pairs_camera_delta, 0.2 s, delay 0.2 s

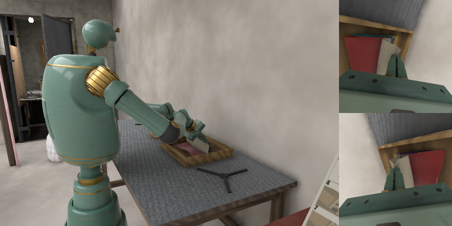R 197 151 1310, 65 62 44, -63 76 -13, 2. L 115 111 1485, 64 62 45, 64 -76 14, 2. Base. Camera 540, -1 -98 -22

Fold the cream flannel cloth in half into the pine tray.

R: position x=-23 y=+25 z=-6 rotation rx=-0.1 ry=+0.0 rz=-0.1 grip=-1 | L: position x=-23 y=+26 z=-6 rotation rx=+0.0 ry=+0.0 rz=+0.0 grip=-1 | base forward=+0 left=+0 turn_left=+0.0
